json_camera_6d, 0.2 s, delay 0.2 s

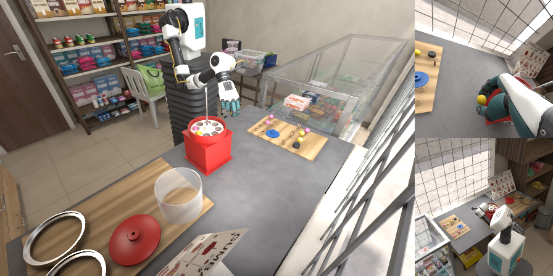R 115 -116 841, 12 78 62, 22 59 -78, 20, tips 15 30 125, 24 66 126, 6 64 125, -9 41 64, -21 39 58. Base. Camera 584, -3 -79 -61
{"arm": {"position": [0.115, -0.116, 0.841], "rotation": [0.968, -0.229, 0.101, 0.220, 0.586, -0.780], "gripper": 0.020, "thumb": [0.015, 0.030, 0.125], "index": [0.024, 0.066, 0.126], "middle": [0.006, 0.064, 0.125], "ring": [-0.009, 0.041, 0.064], "little": [-0.021, 0.039, 0.058]}, "base": [0.000, 0.000, 0.000]}

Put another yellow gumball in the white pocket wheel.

{"arm": {"position": [0.029, -0.130, 0.784], "rotation": [0.990, -0.034, -0.135, -0.088, 0.597, -0.798], "gripper": 0.005, "thumb": [0.016, 0.033, 0.124], "index": [0.024, 0.064, 0.125], "middle": [0.006, 0.063, 0.125], "ring": [-0.010, 0.041, 0.064], "little": [-0.021, 0.039, 0.058]}, "base": [0.000, 0.000, -0.001]}
